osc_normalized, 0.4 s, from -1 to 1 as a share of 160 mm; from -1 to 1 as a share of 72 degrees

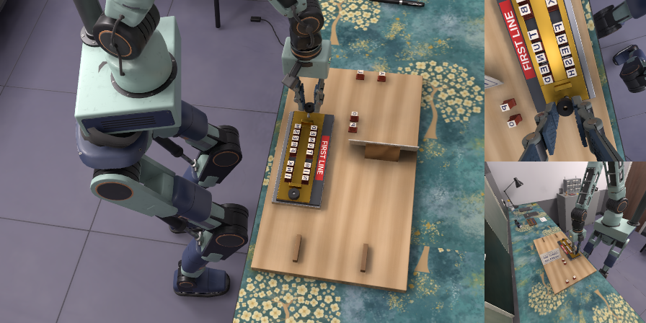R 390 -48 92, 1 0 -100, -96 27 -1, 23. Camera 319 -952 1270, -6 54 -84, 99 -5 -11

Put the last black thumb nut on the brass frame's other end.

[-0.009, 0.000, -0.048, 0.004, 0.003, 0.005, 0.75]
